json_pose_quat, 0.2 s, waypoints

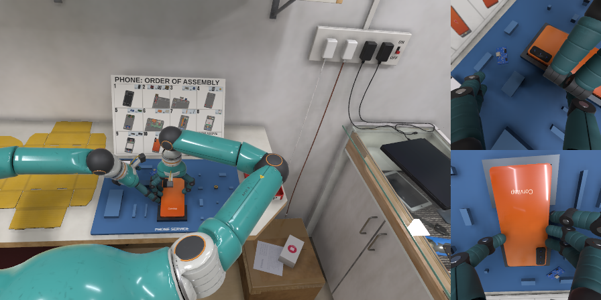R 463 -208 30, 0 -1 -100, 9 100 -1, 61, tips 0 -40 137, 12 38 137, -12 38 137. L 503 -121 34, 34 -47 -82, -88 -47 -10, 126, tips 0 74 146, 12 -74 147, -12 -74 147. Base. Camera -247 -166 849, 73 -21 -65, -19 -98 11
{"right": {"position": [0.463, -0.208, 0.030], "rotation": [0.001, 0.044, 0.999, -0.005], "gripper": 0.061, "thumb": [0.000, -0.040, 0.137], "index": [0.012, 0.038, 0.137], "middle": [-0.012, 0.038, 0.137]}, "left": {"position": [0.503, -0.121, 0.034], "rotation": [0.113, 0.809, -0.504, 0.282], "gripper": 0.126, "thumb": [0.000, 0.074, 0.146], "index": [0.012, -0.074, 0.147], "middle": [-0.012, -0.074, 0.147]}, "base": [0.000, 0.000, 0.000]}

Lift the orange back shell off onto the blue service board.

{"right": {"position": [0.463, -0.209, 0.029], "rotation": [-0.001, 0.044, 0.999, 0.006], "gripper": 0.046, "thumb": [0.000, -0.025, 0.134], "index": [0.012, 0.026, 0.134], "middle": [-0.012, 0.026, 0.134]}, "left": {"position": [0.503, -0.125, 0.033], "rotation": [0.112, 0.811, -0.499, 0.284], "thumb": [0.000, 0.077, 0.145]}}
